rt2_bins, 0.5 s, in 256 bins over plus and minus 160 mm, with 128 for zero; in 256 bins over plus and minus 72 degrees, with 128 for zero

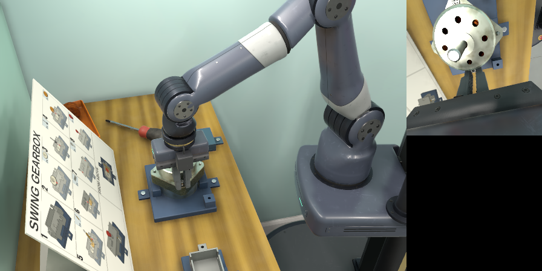R 475 184 84, 0 -1 -100, -96 -29 1, 10. Base. Camera 417 885 791, 1 -77 -63, -100 0 -1

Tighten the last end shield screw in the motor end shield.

0 129 128 128 128 128 108 198 128 128 128
